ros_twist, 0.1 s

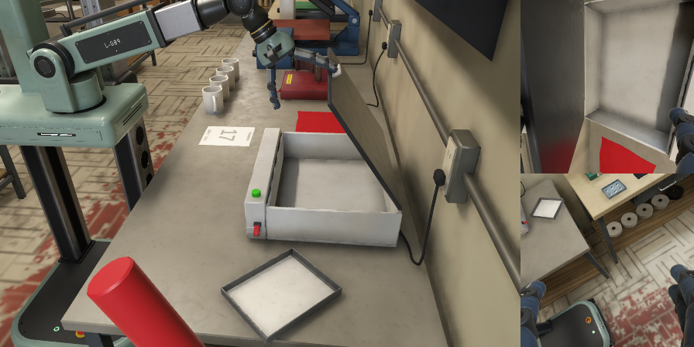R 578 -8 414, 16 61 -77, 88 -45 -17, 126, tips 0 -75 146, 12 74 147, -12 74 147. L 71 779 321, 0 54 -84, 0 -84 -54, 126, tips 0 75 145, 12 -91 138, -12 -91 138. Camera 1054 823 692, -84 -13 -53, -13 99 -3

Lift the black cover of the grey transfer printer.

right_twist: {linear: {x: -0.001, y: -0.004, z: 0.000}, angular: {x: 0.00, y: 0.00, z: 0.00}}
right_gripper: {position: 0.126}
right_thumb: {thumb_x: 0.000, thumb_y: 0.000, thumb_z: 0.000}
right_index: {index_x: 0.000, index_y: 0.000, index_z: 0.000}
right_middle: {middle_x: 0.000, middle_y: 0.000, middle_z: 0.000}
left_twist: {linear: {x: -0.005, y: 0.195, z: 0.062}, angular: {x: 0.30, y: -0.01, z: 0.00}}
left_gripper: {position: 0.126}
left_thumb: {thumb_x: 0.000, thumb_y: 0.000, thumb_z: 0.000}
left_index: {index_x: 0.000, index_y: 0.031, index_z: 0.017}
left_middle: {middle_x: 0.000, middle_y: 0.036, middle_z: 0.022}
